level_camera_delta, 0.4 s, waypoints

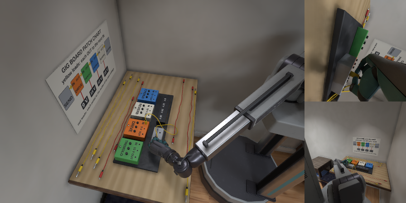R 17 817 499, 4 34 94, -100 0 5, 0, tips 16 36 104, 19 58 103, 7 33 70, -8 29 64, -17 31 56. Base. Camera 902, -1 72 69, 100 1 0

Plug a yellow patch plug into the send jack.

R500502499500500500500t504517489i504484488m500500500r500500499l500500501
